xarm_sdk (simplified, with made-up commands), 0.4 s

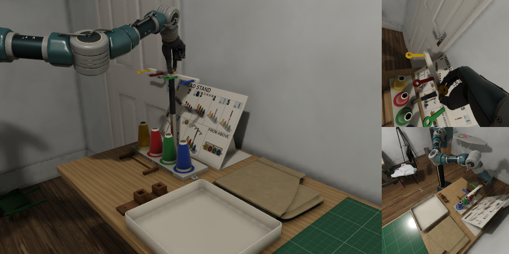R 627 -485 1148, 2 -1 -100, 96 29 2, 21, tips 15 31 124, 24 67 125, 6 66 126, -10 40 63, -21 40 56. Base. Camera -473 -1095 1384, 84 41 -35, 43 -90 -2
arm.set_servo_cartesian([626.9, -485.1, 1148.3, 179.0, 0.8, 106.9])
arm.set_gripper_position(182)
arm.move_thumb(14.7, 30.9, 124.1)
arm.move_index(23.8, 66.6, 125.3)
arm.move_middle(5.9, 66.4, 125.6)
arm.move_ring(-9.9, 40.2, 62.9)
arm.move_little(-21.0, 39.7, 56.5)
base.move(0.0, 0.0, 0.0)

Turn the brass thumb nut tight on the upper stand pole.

arm.set_servo_cartesian([628.1, -483.2, 1150.4, 178.6, -0.1, 61.5])
arm.set_gripper_position(51)
arm.move_thumb(16.3, 44.8, 119.9)
arm.move_index(22.7, 59.6, 123.3)
arm.move_middle(5.8, 57.5, 122.6)
arm.move_ring(-9.9, 40.2, 59.5)
arm.move_little(-20.9, 39.8, 53.5)
